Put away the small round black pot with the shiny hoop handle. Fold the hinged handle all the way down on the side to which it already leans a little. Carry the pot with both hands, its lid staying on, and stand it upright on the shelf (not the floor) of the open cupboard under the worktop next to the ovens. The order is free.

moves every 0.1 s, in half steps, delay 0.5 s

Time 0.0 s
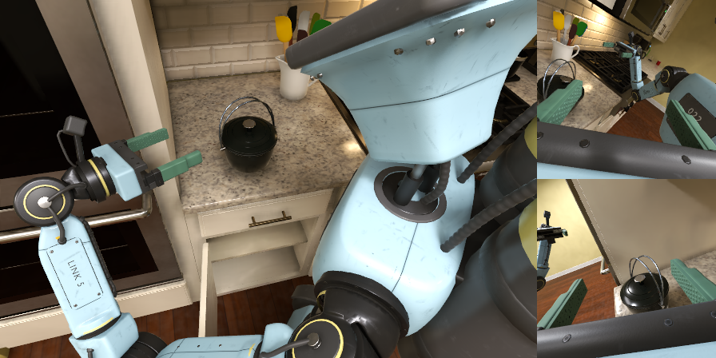C550 R547612435401507485486510598110e624668404 L470598348575506566565473429110e460646269

hold
R500496500 L500496500
R500486500e500486500 L500486500e500486500
R500474500e499472498 L500474500e500474500
R500462500e499462498 L500462500e500462500
R500454500e501456504 L500454500e498456501
R500448500e501452509 L500446500e497452502
R500452500e501456504 L500452500e498454501
R500458500e500458500 L500458500e500458500
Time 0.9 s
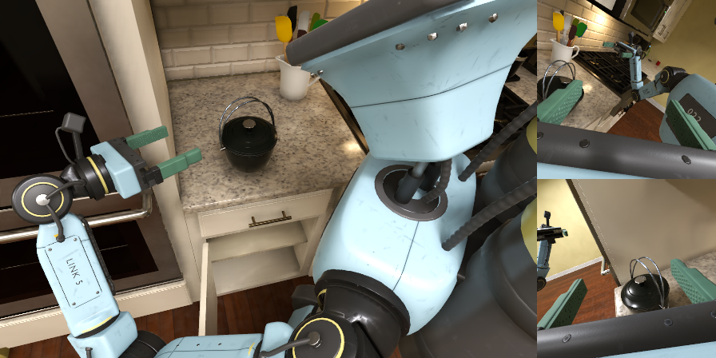C550 R547608435401507485486510598110e624665404 L470594348575506566565473429110e459643269

R500460500e500460500 L500462500e502460499
R500460500e500460500 L500460500e500460500
R500462500e499460498 L500462500e502460499
R500458500e500458500 L500458500e500458500
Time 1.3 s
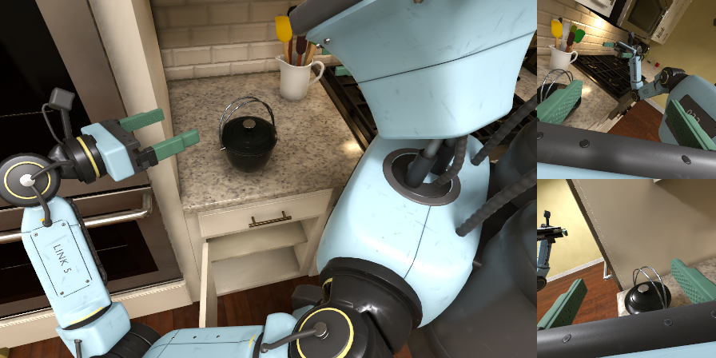C550 R547599435401507485486510598110e624655405 L470584348575506566565473429110e459633269

R500458500e500458500 L500458500e500458500
R500458500e500458500 L500458500e500458500
R500460500e499460498 L500460500e500460500
R500460500e500460500 L500460500e500460500
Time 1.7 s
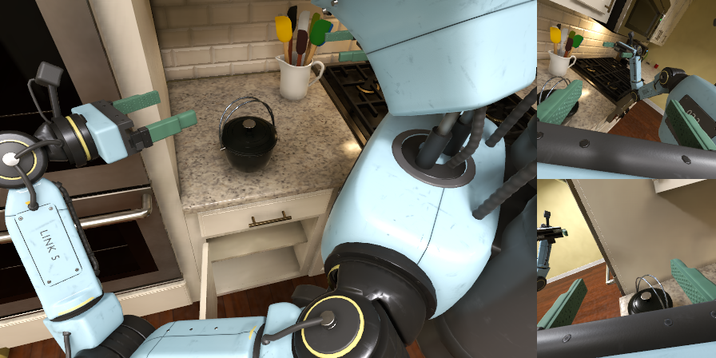C550 R547590435401507485486510598110e624647405 L470576348575506566565473429110e459624269

R500462500e501460497 L500462500e500462500
R500466500e500462493 L500466500e503464498
R500476500e498470490 L500476500e505470497
R500488500e498484494 L500488500
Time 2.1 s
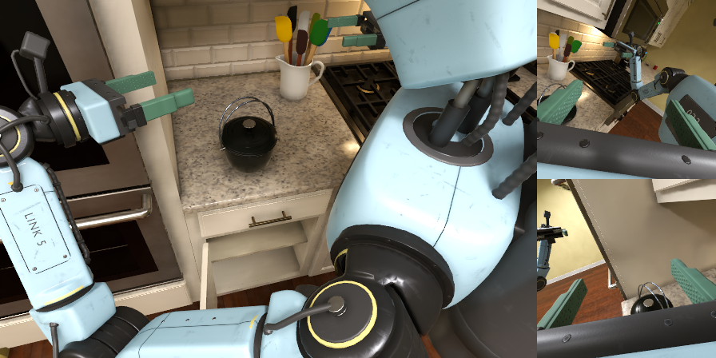C550 R547580435401507485486510598110e624638405 L470566348575506566565473429110e459615269

hold
L500500500
hold
hold
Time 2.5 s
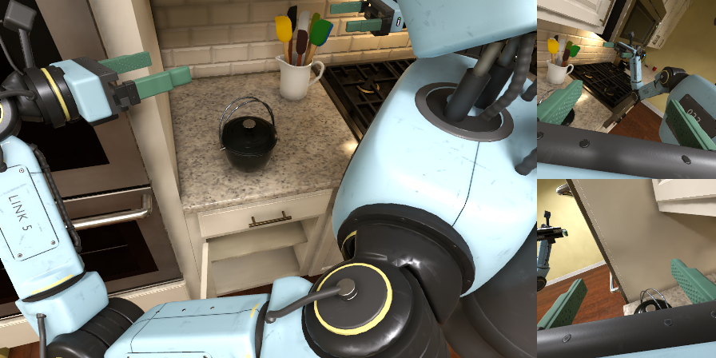C550 R547574435401507485486510598110e624630404 L470560348575506566565473429110e459607269

R499516498492506503497 L501520512502494492496
R498536497487514506492 L503544525501486484491
R497550495482518510500 L505564535501482477500
R497558495478522510495 L506572540503480473494
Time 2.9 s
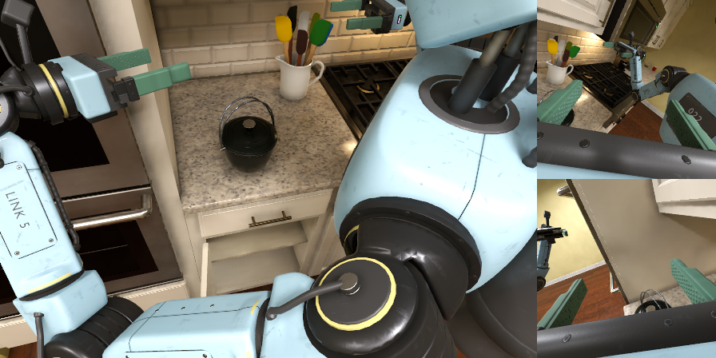C550 R547573435401507485486510598110e624629404 L471559348575506566565473429110e460607269

R495564496474524511500 L505580543504478471500
R495564496474524511495 L505582545504476471494
R497566495475524513500 L505584545504476471500
R498568497476524512495 L505584545504476471495
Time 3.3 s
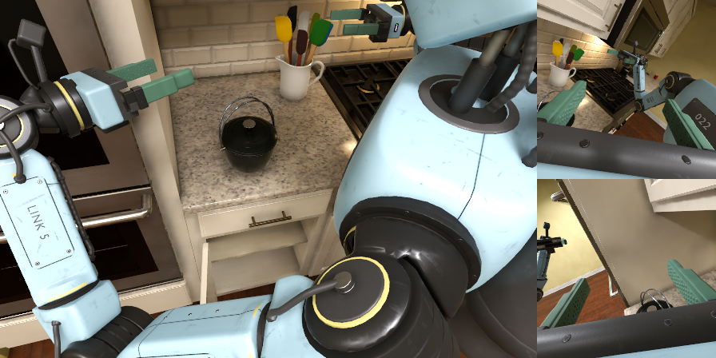C550 R546582435400500495495520598097e622635393 L471570354568497573568465435096e465615267

R498568497475524510500 L504584544502476472500
R498568497474524511495 L502584545501476470494
R497568495474524511500 L502586545503476469500e590542521
R498564497476522512500e483480419 L504580541502478472500e586536526
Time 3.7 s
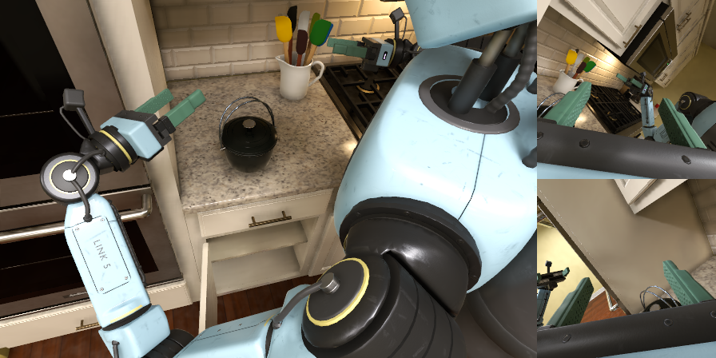C550 R545594434401493512508537593092e615642368 L472585363554483582569453445089e480630265

R500540500486514507500e536476458 L503550525500486483500e552520515
R503514501494506502500e575476496 L501516509e517506503
Re586474516 L501500502500498500500e502500499
Re585472524
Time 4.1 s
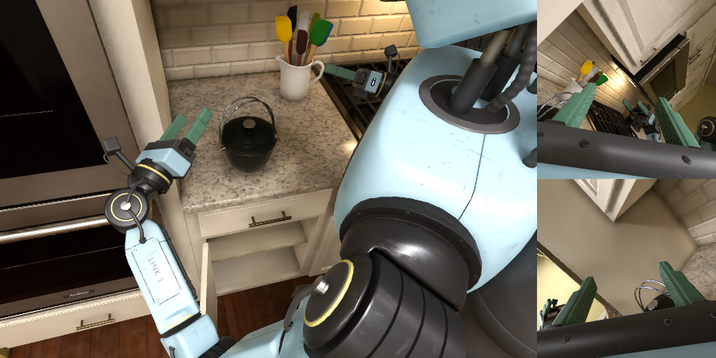C550 R545609433406488531520555581082e605641346 L473604372533471590565439456078e498640267

Re581470529
Re576468533
R499512498495504503495e548474513 L498514508501496494495
R498540497486514507500 L500548524500486483500
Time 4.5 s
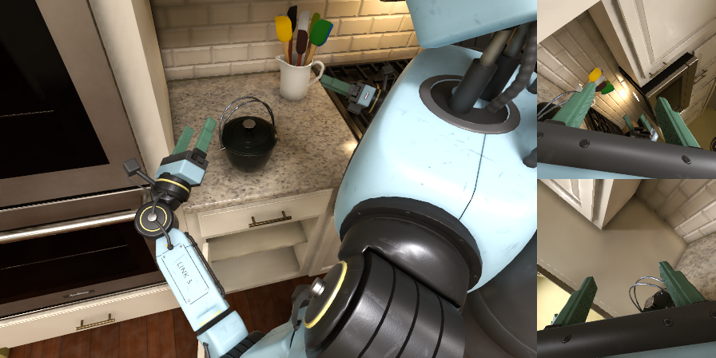C550 R545615433408488538524561576082e618636342 L473610375525468592563434460078e505642269

R498562497478522510495 L503574537501480473492
R497568495474524511500 L506580540498478470500
R498556497478520510500e473498461 L504564534497482475500
R499530498e516490499 L503534518498490487500
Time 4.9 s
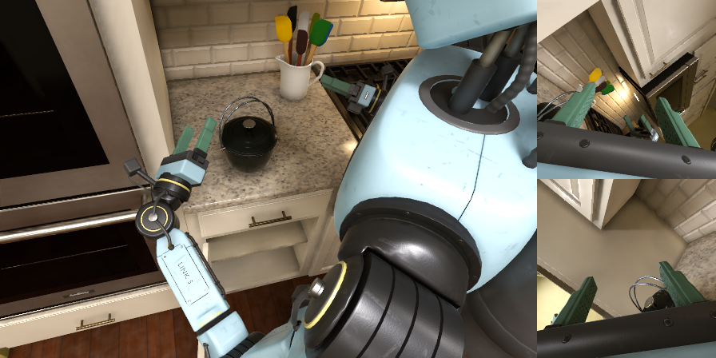C550 R544617433410488541524563573077e632630347 L473613377522467592562432461073e506643269

Re543486524
Re545484530
Re539486529
R500506500496502501496e524492517 L499506503499498498496
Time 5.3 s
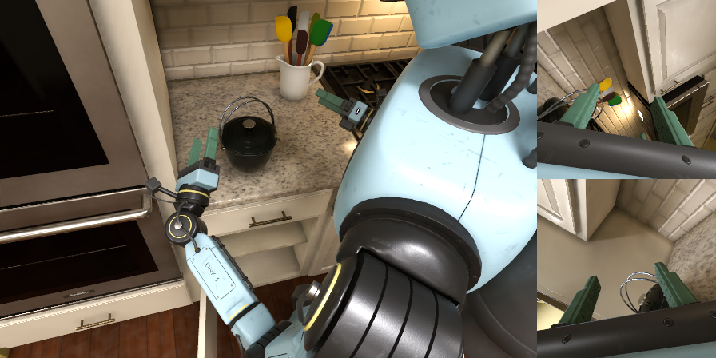C550 R544630432418489556529576558072e624630335 L474628384502466594553421470068e520645276

R497532499486510505500e488504486 L503534518497490485500
R493548497481516511500e463510467 L505554528496486476500
R494534499486512507500e477506482 L504538519499490484500
Re505498504 L502512506499496496500
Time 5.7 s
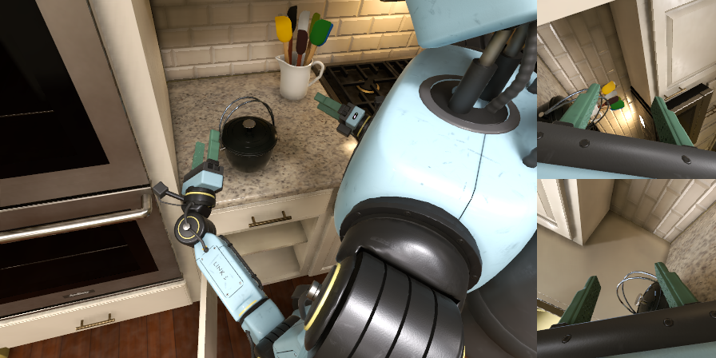C550 R544630432418489556529576557072e632627340 L474628384501466594553420471068e521645276

Re517496515
R500502500500500500496e516496513 L500500500499500498497
R496522498491506504500e488504494 L501522512496494488500
R491546497481514511500e458512471 L504546524492486478500
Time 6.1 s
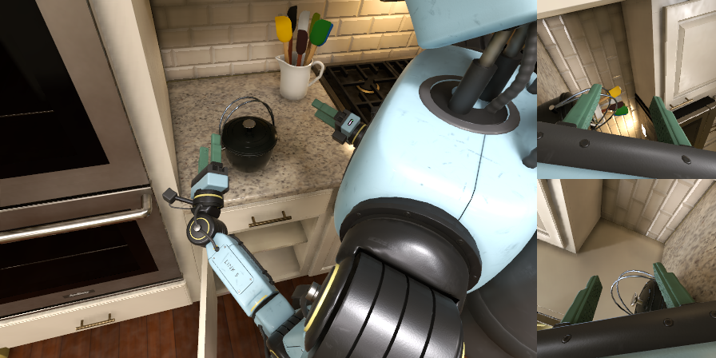C550 R543637432424491564530583547068e629628337 L474636388490468594545414476064e527645281

R491540497482512510500e465510478 L506542520495488482500
R496516501e496502501 L504518509
R500502500498502501500e514498513 L499502503499500498500
R500500500e516498513
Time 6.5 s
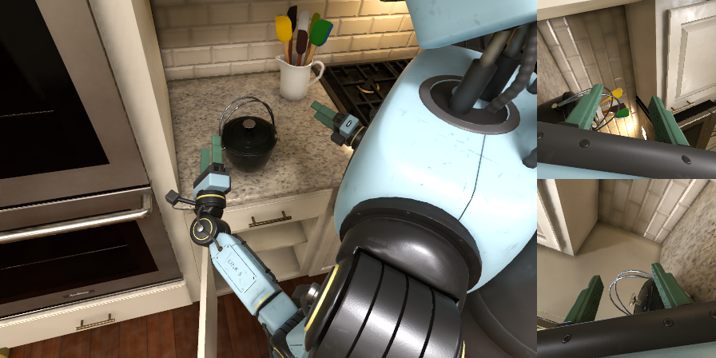C550 R543639432425492565529585544064e630628338 L475638389487470595542412478061e529645281

R500500500e514498513 L499500498
R496510501496502501497e501502504 L502508503497496495500
R487532499484508509500e471510486 L506530515493490483500
R482542498479512512500e459514480 L506538520490490478500e511498505
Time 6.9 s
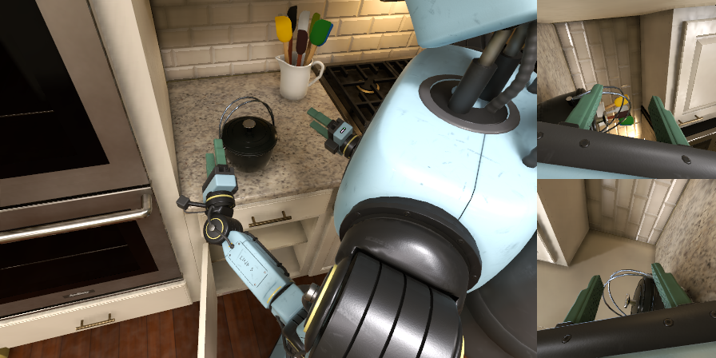C550 R541644431429494570527589535064e627629337 L475644392480474594536408482061e533644284

R487526499486508507500e481508494 L504526512493494486500e499502496
R497508499e506502508 Le497502495
Re514498513
Re515498514
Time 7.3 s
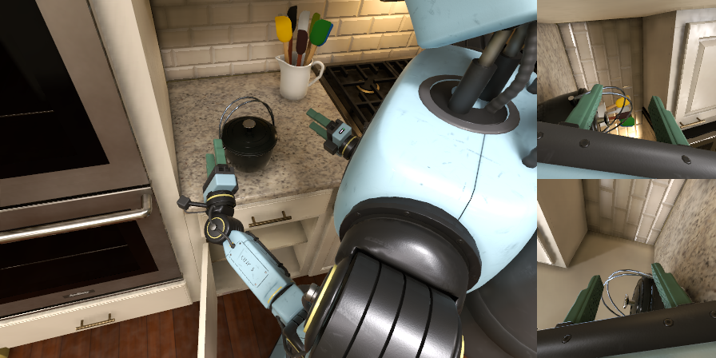C550 R540649431432497573525593528061e626630337 L476648394474479594529405487061e535644285

Re516498516
Re517498517
Re516498520
R491512501493502505500e500506510 L503510505497496492500
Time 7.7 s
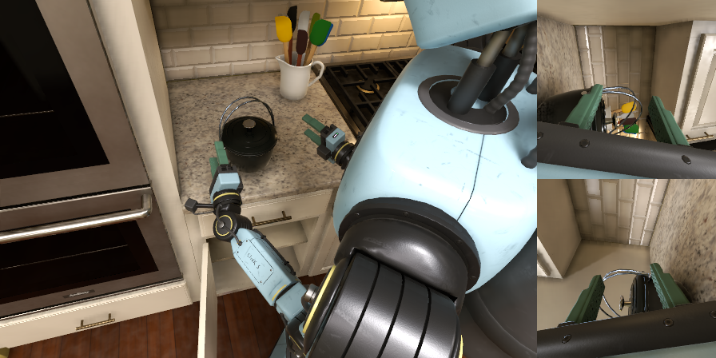C550 R539651431433498575524594523061e625631337 L476650395472482594526404490061e535644285

R476530500481506511500e467516494 L507528514489492481500
R463538499474508515500 L511538519486490473500
R458536500475506517500 L508538519486490473500
R462530502479504515500 L510534518486492476500
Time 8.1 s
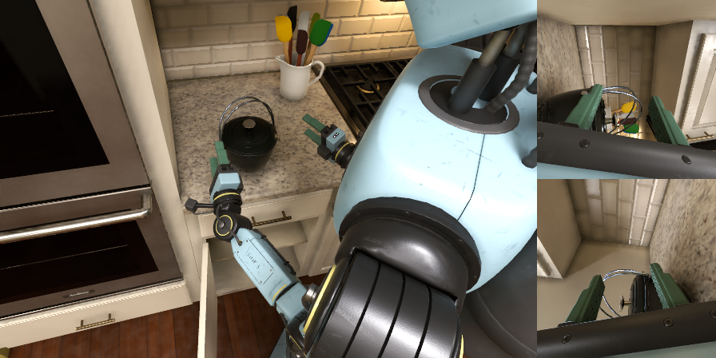C550 R539651431433499575524594523061e628630341 L476650395471483594525404490061e535644285

R470526502480504514500 L507528514486492480500
R473522499482504510500 L507524510491494484500
R477516499486502507500 L506520508493494486500
R486510500492502506500 L505514507493496490500
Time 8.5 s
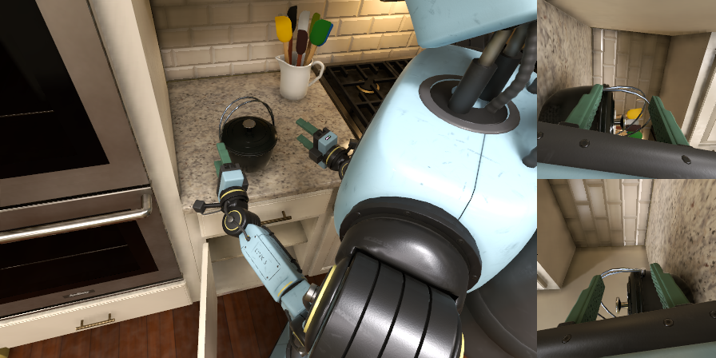C550 R531659431437504577513599505061e619634339 L478658398463498593507400501061e536643285

R496506501
hold
hold
hold
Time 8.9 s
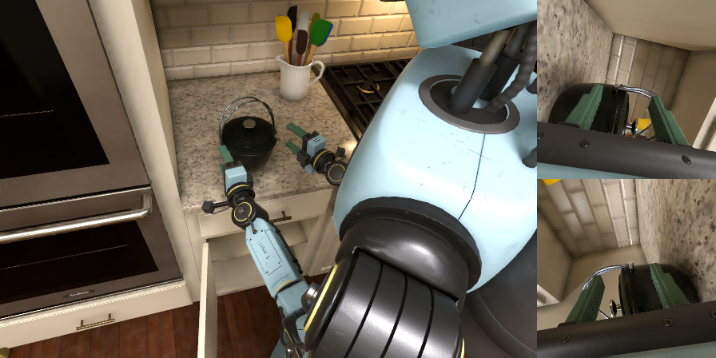C550 R525663431438508578506600494061e611637337 L480662401459510591495400508061e531644284

hold
R492500510 L495502511
R484502519 L493506522
R477504526500498500500 L493508532500498500500
R475504527 L493510532
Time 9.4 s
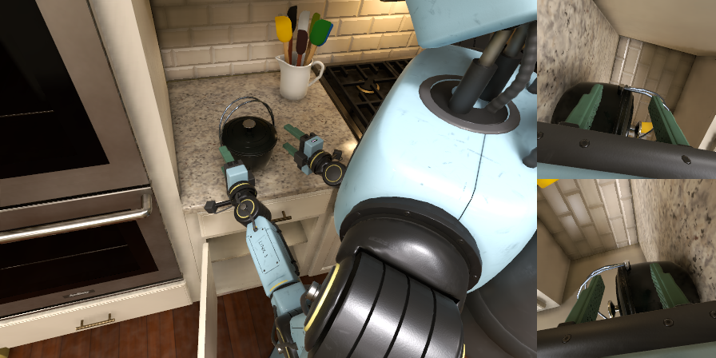C550 R525663431438508578505600493061e610637337 L480663401459511591494401509061e528644283

R485502517 L496506519
Le496498505
Le489504495
hold
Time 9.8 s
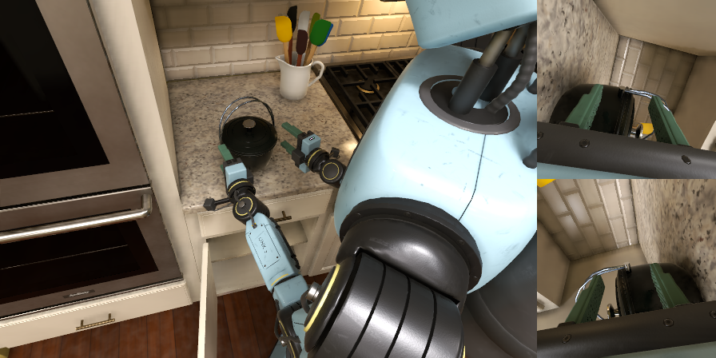C550 R522664435438508578505600493061e607639340 L479664405458510590494401509061e532642290

R500500500 Le492502496
hold
hold
Le496500498
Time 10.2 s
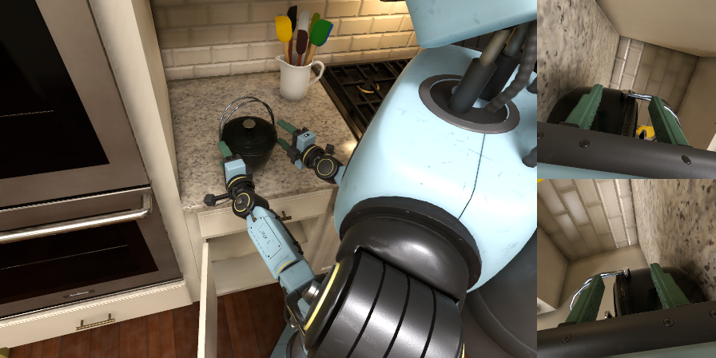C550 R520664437438508578505600493061e604640341 L478665407458510590494401509061e533641294

R500500500500500500497 L500500500500500500497
R493502507 L497502509e493498507
R484502519 L493504522e490492524
R478502525 L491504528e490486531
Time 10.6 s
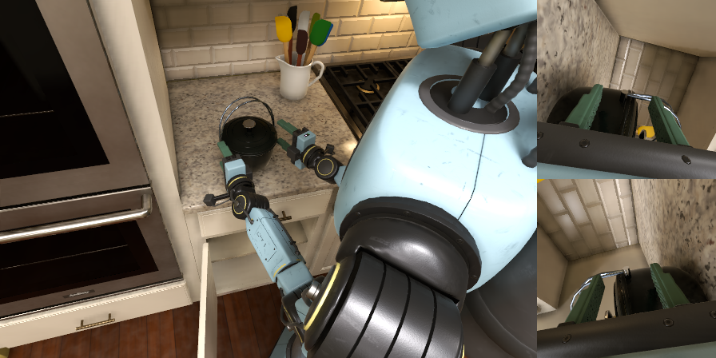C550 R520664437438508578505600493061e604640341 L478665407458511590494401509061e532641293

R479504522 L491504526e491486528
R487502514 L494502516e491492518
Le493498505
hold
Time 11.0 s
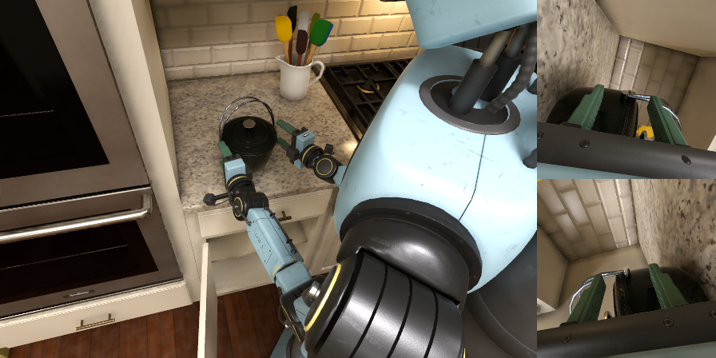C550 R519664439438508578505600493058e602641343 L478665409458510590494401509058e530641295

Le492502496
hold
hold
Le492502496
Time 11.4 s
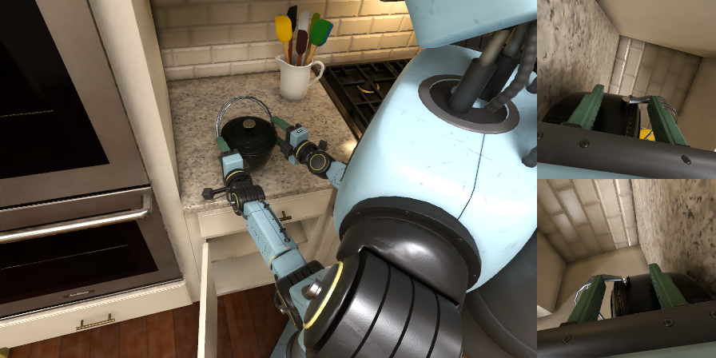C550 R516664442438508578505600493058e599642345 L476666413458511590494401509058e529639299

R500500500
Le489502495
L500500500
hold
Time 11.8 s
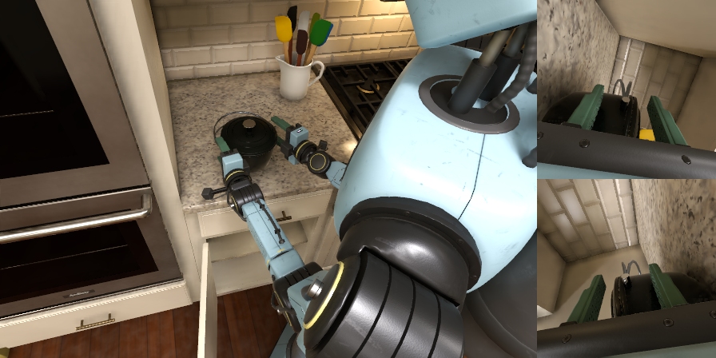C550 R516664442438508578505600493058e599642345 L476666413458511590494401509058e528639299

R498500501500500500497 L500500500500500500497e488500496
R495500506 L497500507e482498503
R490502510 L494502512e485494510
R493502507
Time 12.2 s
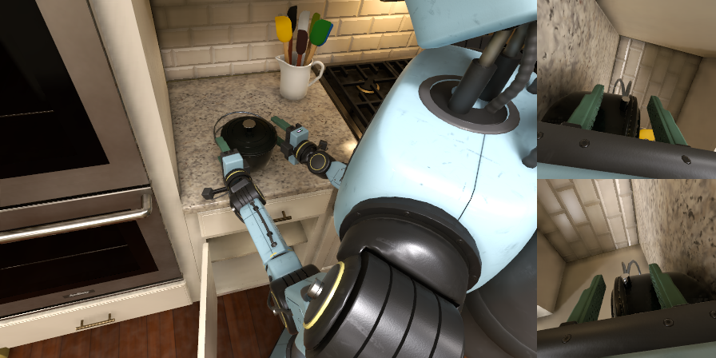C550 R516664442438508578505600493058e599642345 L476666413458511590494401509058e526639298

hold
hold
R500500500500500500467 L500500500500500500467
hold
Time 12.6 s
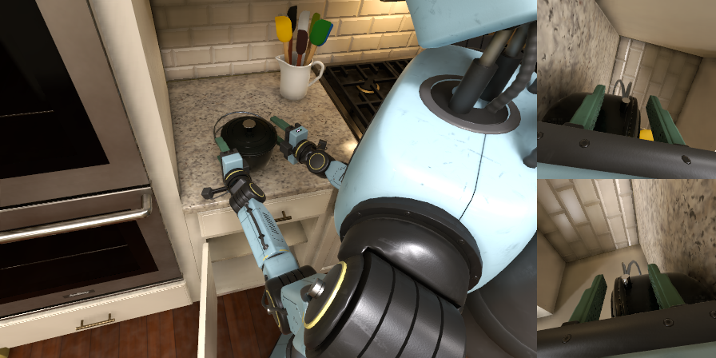C550 R514665443438508578505600493055e598643346 L475666414458511590494401509055e523639298

hold
hold
hold
hold
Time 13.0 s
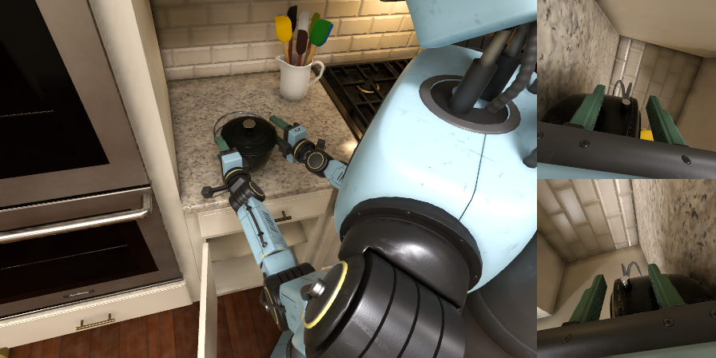C550 R514665443438508578505600493040e597643346 L475666415458511590494401509040e523639299

R502512499498498497475 L498500501500500500478
hold
hold
R502514499498500497500
hold
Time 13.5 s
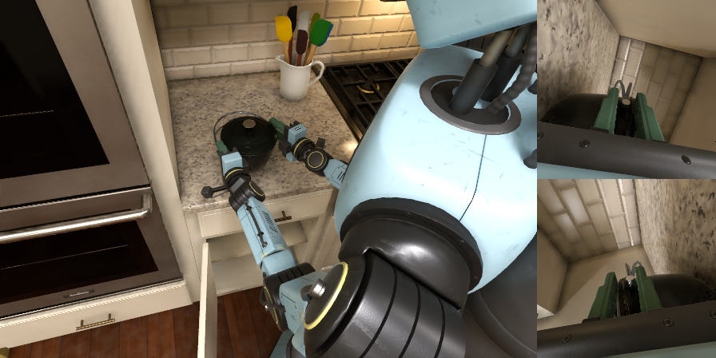C550 R514663444438507578504600494025e597643346 L475666414458511590494401509022e523638299

hold
R500502500
hold
hold
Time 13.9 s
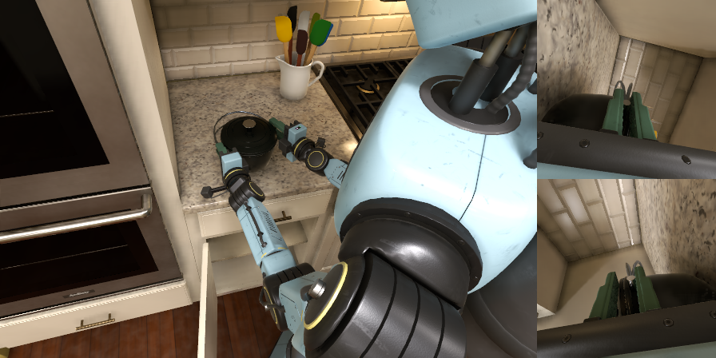C550 R514663444437507578504600494023e598643346 L475666414458511590494401509010e523638299

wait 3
L501498502
hold
L501498504
hold
hold
R500494500 L502490503
R500484500 L502482503
R500474500 L502470503
R499462498 L501460502
R499462498 L500462500
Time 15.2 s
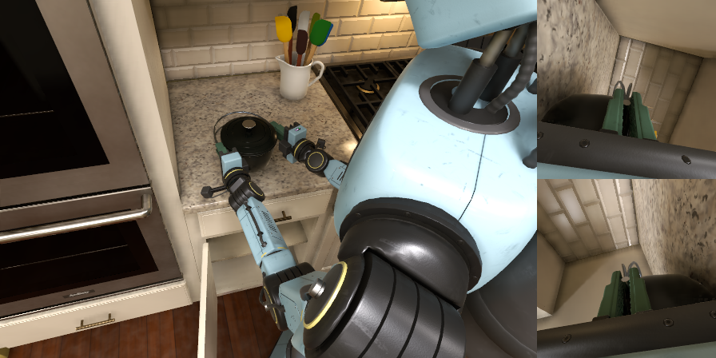C550 R514664443438508578505600493010e598643346 L475666415458511590494401509010e523638299

R499468498 L502464499
R500472500
L503484501
L502490499
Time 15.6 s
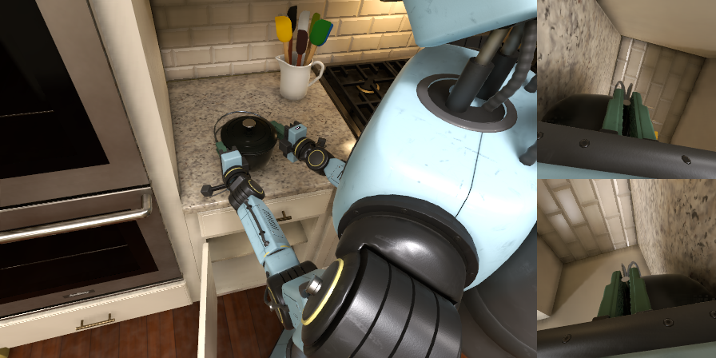C550 R514662443438510578506599492010e595642343 L475663415458512590494401511010e527639299

hold
hold
R501494497
hold
